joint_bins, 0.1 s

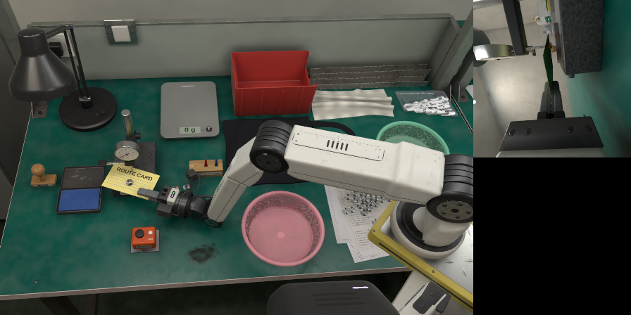R joints -22 90 75 -2 -75 91, 684 238 809, 91 41 0, 0 0 -100, 0. Camera 153 566 1806, 35 -46 -81, -76 -64 4

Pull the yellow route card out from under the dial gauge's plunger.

137 128 128 103 126 134 1
